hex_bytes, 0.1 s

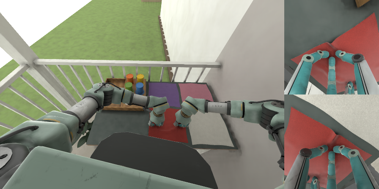R 245 691 292, 0 100 1, -5 1 -100, 12, tips 0 -20 147, 12 7 146, -6 4 146. L 91 691 296, 0 100 0, 5 0 100, 15, tips 0 21 147, 15 -8 146, -8 -4 147. Base. Head 12 52. Camera 706, 0 79 62, 100 0 0

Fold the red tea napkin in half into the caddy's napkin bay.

800800800800800800EDB80080080080080080080D7FC800800800800800800800E7E8007DC7EE8008008007E67ED7F5800800800800800
